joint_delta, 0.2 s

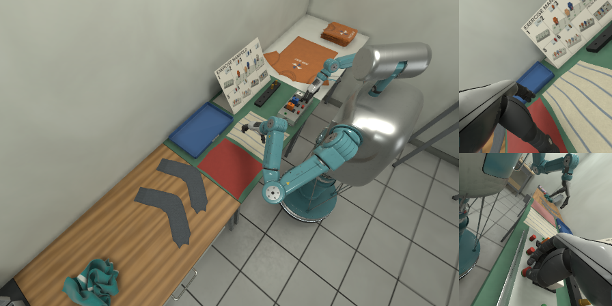R joints 29 78 -43 130 91 -45 -38, 340 -226 76, 3 7 -100, 26 96 8, 3, tips 15 38 123, 24 58 125, 6 54 122. L joints 35 55 -25 140 41 -96 52, 424 260 158, 0 0 -100, -100 0 0, 96, tips 15 12 123, 21 -106 124, 4 -106 125. Torso joints 286. Base. Camera 141 807 1064, 31 -37 -87, -78 -62 -1

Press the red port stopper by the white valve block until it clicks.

R494493493491494502495546t499472500i500516500m500532504 L502500501499502499499500
